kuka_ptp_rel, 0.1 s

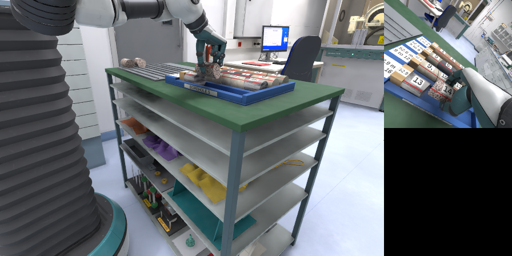R joints -1 48 101 35 -56 20, 469 -468 961, 9 0 -100, 99 -14 9, 42, tips 15 18 124, 23 75 125, 6 76 125, -10 42 56, -22 41 51. Torso joints 453. Base. Camera -107 -901 1060, 68 60 -41, 67 -75 1

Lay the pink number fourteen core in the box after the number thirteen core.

PTP_REL {A1 0.28, A2 -1.22, A3 -1.18, A4 -0.55, A5 0.60, A6 -1.06}
GRIP(27.4)
